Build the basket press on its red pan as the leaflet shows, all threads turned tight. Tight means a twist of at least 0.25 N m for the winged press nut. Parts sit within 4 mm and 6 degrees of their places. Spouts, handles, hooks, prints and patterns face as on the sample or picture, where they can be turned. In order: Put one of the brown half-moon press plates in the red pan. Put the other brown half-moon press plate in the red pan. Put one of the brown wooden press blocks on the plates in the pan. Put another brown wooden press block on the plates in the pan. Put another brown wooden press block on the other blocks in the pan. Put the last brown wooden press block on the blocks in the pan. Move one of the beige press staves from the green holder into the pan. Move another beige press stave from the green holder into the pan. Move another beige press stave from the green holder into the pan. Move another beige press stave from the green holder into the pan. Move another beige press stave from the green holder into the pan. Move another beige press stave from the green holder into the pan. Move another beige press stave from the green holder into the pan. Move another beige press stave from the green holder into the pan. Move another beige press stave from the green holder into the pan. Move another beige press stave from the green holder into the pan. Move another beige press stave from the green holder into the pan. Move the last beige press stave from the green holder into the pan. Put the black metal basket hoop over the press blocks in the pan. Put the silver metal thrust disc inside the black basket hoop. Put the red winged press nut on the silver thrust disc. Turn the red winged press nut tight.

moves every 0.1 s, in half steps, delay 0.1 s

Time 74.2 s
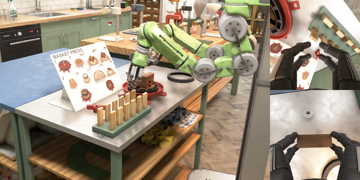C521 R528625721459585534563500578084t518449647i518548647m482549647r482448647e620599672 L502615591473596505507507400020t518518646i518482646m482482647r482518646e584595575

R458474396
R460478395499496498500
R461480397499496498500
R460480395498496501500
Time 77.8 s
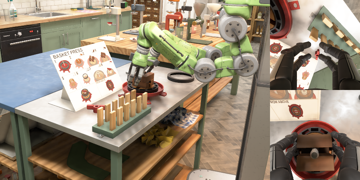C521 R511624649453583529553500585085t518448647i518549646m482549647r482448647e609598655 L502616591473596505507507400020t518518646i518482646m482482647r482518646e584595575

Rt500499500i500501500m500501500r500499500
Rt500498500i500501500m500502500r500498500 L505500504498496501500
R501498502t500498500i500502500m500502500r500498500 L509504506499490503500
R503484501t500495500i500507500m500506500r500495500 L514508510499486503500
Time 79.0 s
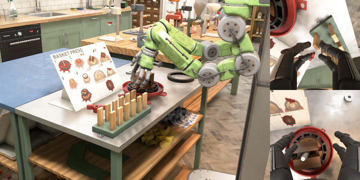C521 R514614663464587533569501573099t519443647i518558646m482558647r482442647e606591658 L508621596467594492535505407020t518518646i518482646m482482647r482518646e591601577

R536510586493532493500r500505500 L517512513497482502500
R540516586491532494500t500504500i500493501m500493501r500507501 L517512513498482504500
R544522585491534494500t500499500i500499500m500499500r500501500 L515512512498480504500
R545524583491534494500t500500501i500495500m500495500r500505500 L515512512497482502500
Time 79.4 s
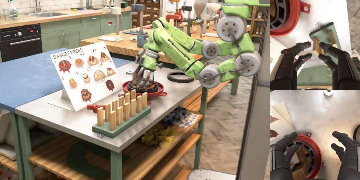C521 R523617682476591534584502554088t519447647i518551647m482551647r482448647e608591664 L511624598467593486548504412020t518518646i518482646m482482647r482518646e593603578

R545524583491532494500t500508501i500486500m500486500r500514500 L515514512497482502500
R547526582491532494500t500501500i500502500m500502500r500499500 L514514510497482502500
R548526583490532495500r500495500 L512514511497482502500
R548526583491532496500 L514516510497482502500
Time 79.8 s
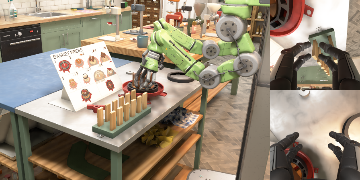C521 R533623700488594531595501532084t519449647i518549647m482549647r482451647e611593669 L514627601468592479559502420020t518518646i518482646m482482647r482518646e593604579

R550526582491532496500 L513518509497482502500
R551524581491532496500 L510518505497482502500
R550524580489532498500 L509518504498484504500
R547522574489532498500 L508514502499486503500
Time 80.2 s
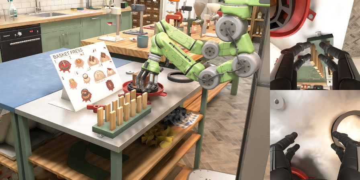C521 R544629717497597525600501509089t519448647i518553647m482553647r482448647e613594674 L516631602469591472570502428020t518518646i518482646m482482647r482518646e594606580

R544518569490528499500 L507510500498490501500
R536514553493522500500
R525508536497514499500
R513502518500508500500
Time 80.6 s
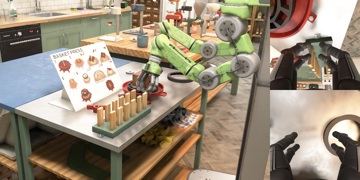C521 R551632729501598519600501492089t519448647i518553647m482553647r482448647e613595679 L517632602470591470573501431020t518518646i518482646m482482647r482518646e594606580

hold
hold
hold
hold
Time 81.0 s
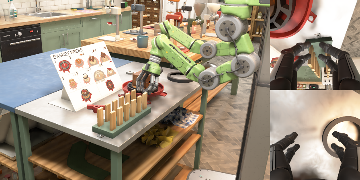C521 R552632730501598519600501490089t519448647i518553647m482553647r482448647e613595679 L517632602470591470573501431020t518518646i518482646m482482647r482518646e594606580

hold
R502498496
hold
R501498497
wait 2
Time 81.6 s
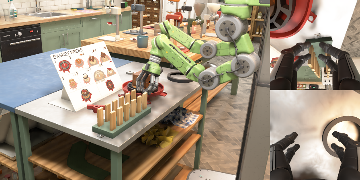C521 R552632730501598519600501490089t519448647i518553647m482553647r482448647e613595679 L517632602470591470573501431020t518518646i518482646m482482647r482518646e594606580

Re497508502 Le501492497
R502490499e497500502 L502490499e501484497
R502476499e497482502 L502476499e498476501
R502460499e497468502 L502462499e497468502
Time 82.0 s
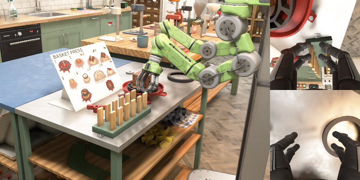C521 R552631730501598519600501490089t519448647i518553647m482553647r482448647e613595679 L517631602470591470573501431020t518518646i518482646m482482647r482518646e594605580

R502458499e497464502 L501458497e497464502
R502460499e497464502 L501460497e497464502
R503466498e498466501 L502466499e498466501
R502464499e498464501 L502466499e498466501
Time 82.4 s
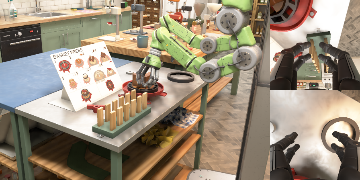C521 R552622730501598519600501490089t519448647i518553647m482553647r482448647e613588680 L517622602470591470573501431020t518518646i518482646m482482647r482518646e594597580

R502466499e498464501 L502466499e498466501
R501464497e498464501 L502464499e498464501
R502464496e498464501 L502464499e498464501
R502462499e498464501 L503462498e498464501
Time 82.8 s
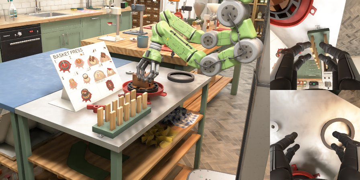C521 R551615729501598519600501490089t519448647i518553647m482553647r482448647e613580679 L517615602470591470573501431020t518518646i518482646m482482647r482518646e594590580

R502464499e497466502 L503464498e498466501
R502466499e498468501 L502468499e498466501
R502472499e498470501 L502474499e499468498
R502484499e501478502 L502484499e501478497
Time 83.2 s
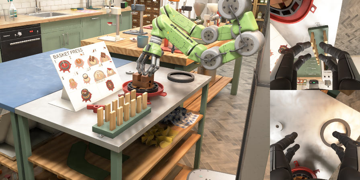C521 R552607730501598519600501491089t519448647i518553647m482553647r482448647e613571679 L517607602470591470573501431020t518518646i518482646m482482647r482518646e594580580

Re500492500 Le498492501
hold
hold
Re499498503 Le497498499
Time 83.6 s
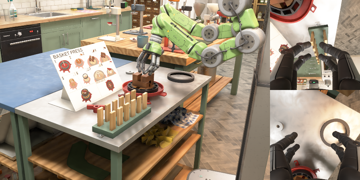C521 R552607730501598519600501490089t519448647i518553647m482553647r482448647e613570679 L517607602470591470573501431020t518518646i518482646m482482647r482518646e594580580

hold
hold
L492506491500496500500
L480516480500492500500
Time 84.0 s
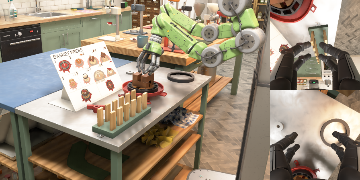C521 R552607730501598519600501490089t519448647i518553647m482553647r482448647e613570679 L517607602470591470573501431020t518518646i518482646m482482647r482518646e594579580

L465526467498486501500
L456532459497482502500
L450536458497482502500
L453534459497484502500
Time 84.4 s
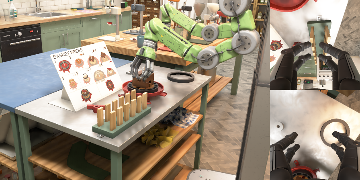C521 R551607730501598519600501490089t519448647i518553647m482553647r482448647e613570679 L507614594474590465581500441020t518518646i518482646m482482647r482518646e588583581

L464526466498486501500
L476516477498490501500
L490508488
hold
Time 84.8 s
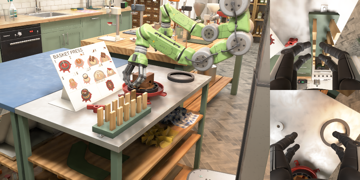C521 R551607729501598519600501490089t519448647i518553647m482553647r482448647e613570679 L501618589477589461585500447020t518518646i518482646m482482647r482518646e583584582

hold
hold
L501514502
L501530502t500498500i500502500m500503500r500497500
